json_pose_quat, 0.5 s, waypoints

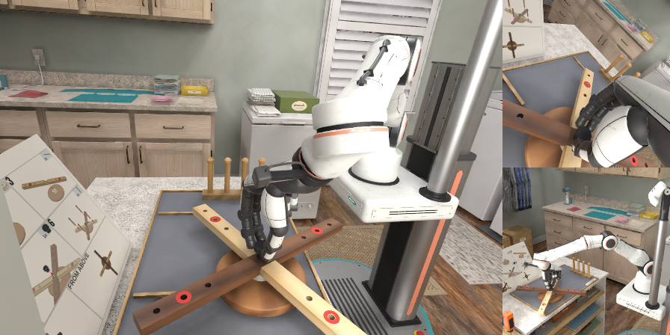R 554 430 101, 1 1 -100, 33 -94 0, 22, tips 23 44 176, 34 85 178, 9 89 178, -15 61 79, -31 60 72. Camera 671 879 448, -17 -91 -39, -98 16 6
{"arm": {"position": [0.554, 0.430, 0.101], "rotation": [0.002, -0.986, -0.166, -0.005], "gripper": 0.022, "thumb": [0.023, 0.044, 0.176], "index": [0.034, 0.085, 0.178], "middle": [0.009, 0.089, 0.178], "ring": [-0.015, 0.061, 0.079], "little": [-0.031, 0.060, 0.072]}}

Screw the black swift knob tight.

{"arm": {"position": [0.553, 0.429, 0.101], "rotation": [0.002, -0.996, -0.093, 0.002], "gripper": 0.009, "thumb": [0.023, 0.046, 0.176], "index": [0.034, 0.084, 0.178], "middle": [0.009, 0.088, 0.177], "little": [-0.030, 0.059, 0.073]}}
